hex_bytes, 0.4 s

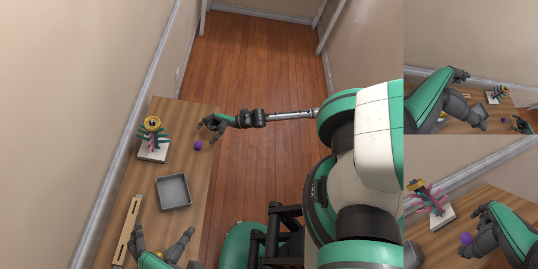R 98 936 709, -67 57 -48, -58 0 81, 47, tips 15 4 124, 15 89 125, 6 44 74, -10 40 66, -22 39 60. L -27 639 212, 11 45 89, 99 -13 -6, 96, tips 15 12 123, 21 -106 124, 4 -106 125, -13 -107 122, -28 -104 102. Camera 1016, 7 80 60, 100 -9 0

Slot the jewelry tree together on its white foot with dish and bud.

7AC80089F8018007FFA3D8008898007FF77F8008008008008008008008008008007FF8017FE801800800000800800800800800800800800800800800800800800800
